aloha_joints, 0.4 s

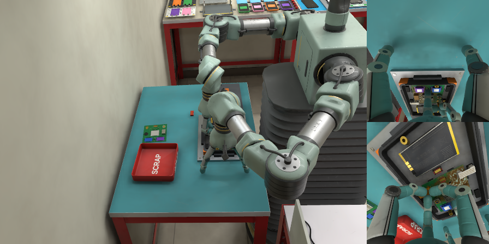R joints 96 -3 -99 90 -114 98 122, 425 108 32, 0 0 -100, -50 87 0, 7, tips 0 -11 132, 10 6 132, -11 6 132. L joints 77 59 -77 128 -130 113 61, 387 257 25, 1 -6 -100, 87 50 -2, 142, tips 0 82 147, 71 -41 147, -71 -41 146. Torso joints 254. Base. Camera 403 1055 825, 10 -78 -62, -99 -6 -9
[1.342, 1.032, -1.338, 2.227, -2.273, 1.965, 1.061, 1.00, 0.000, 0.082, 0.147, 0.071, -0.041, 0.147, -0.071, -0.041, 0.146, 1.669, -0.053, -1.723, 1.569, -1.993, 1.702, 2.137, 0.05, 0.000, -0.011, 0.132, 0.010, 0.006, 0.132, -0.011, 0.006, 0.132, 0.254, 0.000, 0.000, 0.000]

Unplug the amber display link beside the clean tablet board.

[1.356, 1.002, -1.389, 2.227, -2.331, 2.011, 1.072, 0.94, 0.000, 0.082, 0.147, 0.071, -0.041, 0.147, -0.046, -0.026, 0.153, 1.724, -0.016, -1.706, 1.540, -1.947, 1.735, 2.050, 0.00, 0.000, -0.008, 0.129, 0.005, 0.003, 0.128, -0.004, 0.003, 0.128, 0.253, 0.000, 0.000, 0.000]
